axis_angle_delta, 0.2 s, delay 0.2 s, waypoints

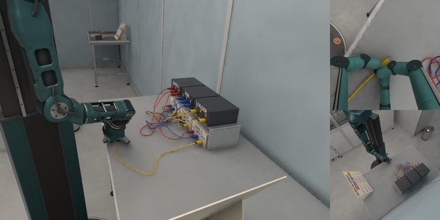R -23 303 8, -40 44 -80, 37 88 30, 12, tips 0 -17 137, -6 -3 127, -16 9 136. Base. Camera 771 -195 596, -64 64 -42, 70 72 3

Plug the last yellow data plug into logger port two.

position: 0.6 0.8 2.9; rotation: -0.42 0.91 0.06 0.3; gripper: 0.0; thumb: 0.0 1.1 -0.8; index: 0.1 0.1 0.2; middle: 1.4 -0.8 -0.9
base: 0.1 0.0 0.0
